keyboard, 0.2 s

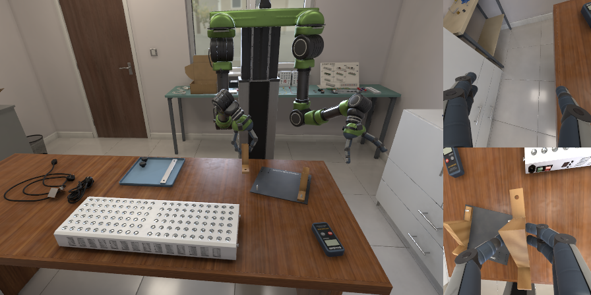R 88 488 941, 10 96 -26, -99 12 7, 24, tips 0 -21 144, 12 20 146, -12 21 146. L 615 521 926, 27 72 -64, -92 38 4, 126, tips 0 75 145, 12 -74 147, -12 -74 147. Base. Camera 704, -1 45 89, 100 3 0

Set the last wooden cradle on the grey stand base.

R> d40 f21 w20 i1 e9 j1 x15
